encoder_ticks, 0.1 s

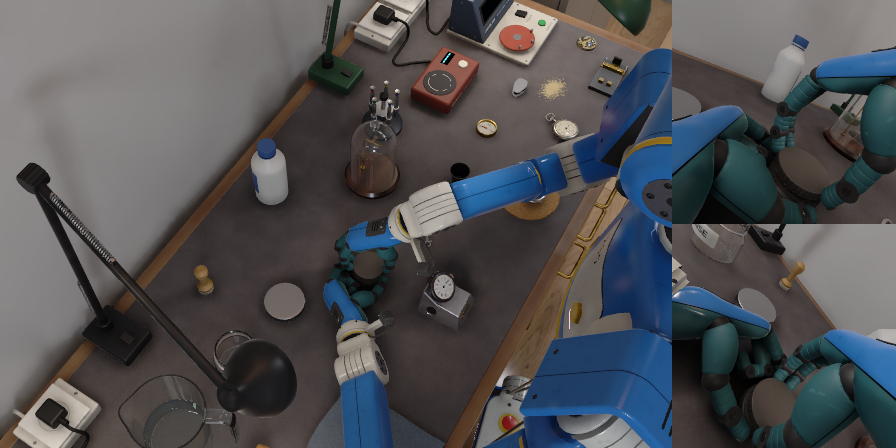R joints 12 27 -37 121 5 -83 41, 470 -88 35, 0 0 -100, 99 13 0, 50, tips 14 11 124, 24 76 125, 6 77 125. L joints 38 37 -79 89 74 9 52, 473 -85 12, -19 -92 -35, -98 20 0, 35, tips 14 -10 124, 15 -76 125, 6 -45 62. Torso joints 606. Camera 270 595 1309, 19 -50 -85, -94 -34 -1
2185,2353,1623,3422,2110,1106,2517,50,14,11,124,24,76,125,6,77,125,2475,2465,1147,3065,2890,2153,2643,35,14,-10,124,15,-76,125,6,-45,62,606

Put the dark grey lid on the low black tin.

2172,2223,1617,3380,1890,938,2717,35,19,44,117,22,58,121,6,62,121,2474,2465,1148,3064,2891,2153,2642,21,16,-40,119,18,-46,117,6,-45,63,606
